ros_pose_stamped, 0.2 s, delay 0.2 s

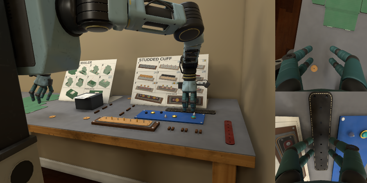R 525 -425 21, 0 1 -100, -100 6 0, 39, tips 19 -27 131, 19 28 131, -19 27 131, -19 -27 131. L 344 322 92, -4 34 -94, 99 12 0, 43, tips 19 30 131, 19 -30 131, -19 -30 131, -19 30 131. Base. Camera -368 -504 293, 91 35 -20, 35 -94 -6
right_pose: {position: {x: 0.5254, y: -0.4252, z: 0.0208}, orientation: {x: -0.687, y: 0.726, z: 0.003, w: 0.001}}
right_gripper: {position: 0.0389}
right_thumb: {thumb_x: 0.0186, thumb_y: -0.0275, thumb_z: 0.1315}
right_index: {index_x: 0.0186, index_y: 0.0276, index_z: 0.1312}
right_middle: {middle_x: -0.0186, middle_y: 0.0274, middle_z: 0.1312}
right_ring: {ring_x: -0.0186, ring_y: -0.0273, ring_z: 0.1312}
left_pose: {position: {x: 0.3440, y: 0.3222, z: 0.0918}, orientation: {x: -0.655, y: -0.735, z: -0.115, w: 0.132}}
left_gripper: {position: 0.0430}
left_thumb: {thumb_x: 0.0186, thumb_y: 0.0296, thumb_z: 0.1308}
left_index: {index_x: 0.0186, index_y: -0.0296, index_z: 0.1311}
left_middle: {middle_x: -0.0186, middle_y: -0.0296, middle_z: 0.1311}
left_ring: {ring_x: -0.0186, ring_y: 0.0298, ring_z: 0.1308}
base: {forward: 0.0000, left: 0.0000, turn_left: 0.000}

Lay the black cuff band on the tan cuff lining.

right_pose: {position: {x: 0.5255, y: -0.4253, z: 0.0171}, orientation: {x: -0.687, y: 0.727, z: 0.003, w: 0.001}}
right_thumb: {thumb_x: 0.0186, thumb_y: -0.0275, thumb_z: 0.1314}
right_index: {index_x: 0.0186, index_y: 0.0277, index_z: 0.1311}
right_middle: {middle_x: -0.0186, middle_y: 0.0276, middle_z: 0.1315}
right_ring: {ring_x: -0.0186, ring_y: -0.0280, ring_z: 0.1315}
left_gripper: {position: 0.0437}
left_thumb: {thumb_x: 0.0186, thumb_y: 0.0304, thumb_z: 0.1308}
left_index: {index_x: 0.0186, index_y: -0.0300, index_z: 0.1311}
left_middle: {middle_x: -0.0186, middle_y: -0.0299, middle_z: 0.1312}
left_ring: {ring_x: -0.0186, ring_y: 0.0304, ring_z: 0.1308}
